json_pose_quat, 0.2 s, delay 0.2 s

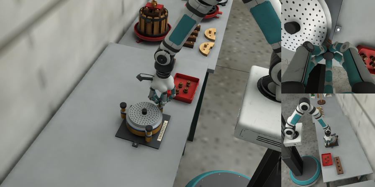R 485 5 109, 0 0 -100, -62 -78 0, 24, tips 0 -19 145, 18 -8 146, 14 15 146, -10 18 146, -18 -7 145. Base. Camera 230 870 1010, 27 -67 -69, -92 -39 2
{"arm": {"position": [0.485, 0.005, 0.109], "rotation": [0.001, -0.945, 0.328, -0.001], "gripper": 0.024, "thumb": [0.000, -0.019, 0.145], "index": [0.018, -0.008, 0.146], "middle": [0.014, 0.015, 0.146], "ring": [-0.010, 0.018, 0.146], "little": [-0.018, -0.007, 0.145]}, "base": [0.000, 0.000, 0.000]}

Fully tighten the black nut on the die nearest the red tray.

{"arm": {"rotation": [0.001, -0.942, 0.336, -0.001], "gripper": 0.028, "thumb": [0.000, -0.022, 0.144], "index": [0.021, -0.008, 0.146], "middle": [0.015, 0.017, 0.145], "ring": [-0.012, 0.019, 0.146], "little": [-0.020, -0.009, 0.145]}}
